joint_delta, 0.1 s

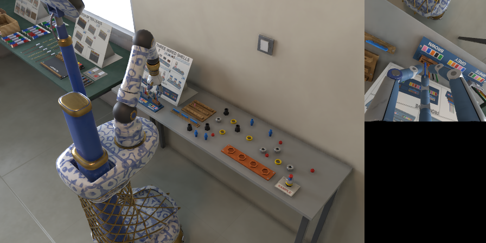R joints -11 32 23 112 -20 40 -43, 428 210 864, -1 -1 -100, 2 100 -1, 15, tips 0 -16 147, 13 8 146, -14 8 147. Torso joints 516. Base. Camera -623 -1099 2099, 52 55 -66, 70 -72 -4

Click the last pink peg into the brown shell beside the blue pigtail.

R533456519492529549468502t500500500i501500500m500500500 B500500500
